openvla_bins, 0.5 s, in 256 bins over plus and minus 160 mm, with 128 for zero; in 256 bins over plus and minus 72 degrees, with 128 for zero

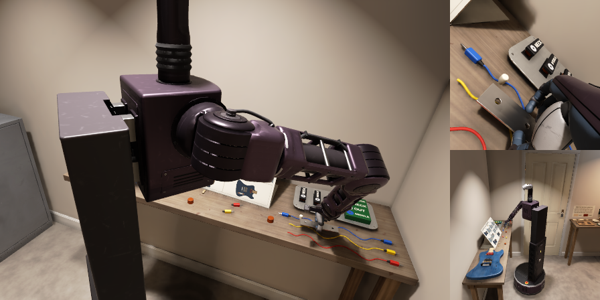R 334 275 917, -7 90 44, 25 -41 88, 16, tips 14 19 91, 14 58 92, 5 37 56, -8 35 50, -18 34 45. Base. Camera 657, 7 -90 -44

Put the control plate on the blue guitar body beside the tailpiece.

127 53 90 127 132 130 5 128 129 128 128 127 128 128 128 126 128 129 126 128 129 126 128 128 128
